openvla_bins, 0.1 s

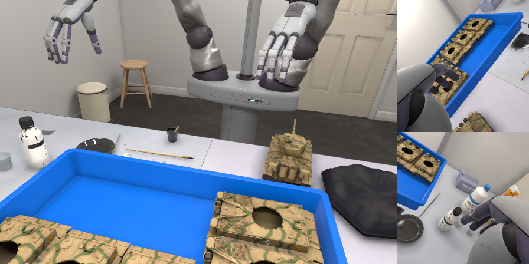R -322 -215 719, -3 88 48, -45 42 -79, 106, tips 16 -12 136, 28 115 137, 6 116 138, -18 116 134. L 190 -147 629, 2 86 51, 54 -44 72, 106, tips 17 35 121, 31 -136 123, 6 -137 123, -20 -137 119. Camera 412, 3 -88 -48

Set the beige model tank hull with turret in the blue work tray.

128 128 128 128 128 128 255 128 128 128 128 128 128 128 128 128 128 128 128 131 134 129 134 140 131 255 128 124 129 128 130 128 128 128 127 128 128 128
